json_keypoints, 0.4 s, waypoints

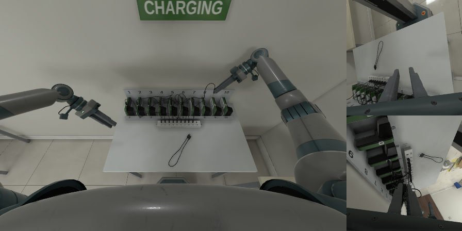R 668 -273 284, -14 66 -74, -90 24 38, 11. L 457 353 219, -15 -55 -82, 0 83 -55, 28. Base. Head 0 56. Camera 127 1 806, 56 0 -83, 0 -100 0
{"right": {"points": [684.1, -351.8, 373.0, 681.5, -276.5, 278.3, 654.0, -269.2, 289.9]}, "left": {"points": [475.6, 418.5, 318.0, 457.3, 372.9, 206.0, 457.5, 333.0, 232.5]}, "base": [0.0, 0.0, 0.000], "head": [-0.002, 0.977]}

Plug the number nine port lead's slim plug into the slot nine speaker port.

{"right": {"points": [698.7, -410.4, 300.2, 707.8, -326.9, 213.9, 687.8, -326.5, 214.6]}, "left": {"points": [475.5, 418.5, 318.1, 457.2, 372.8, 206.1, 457.3, 332.9, 232.5]}}
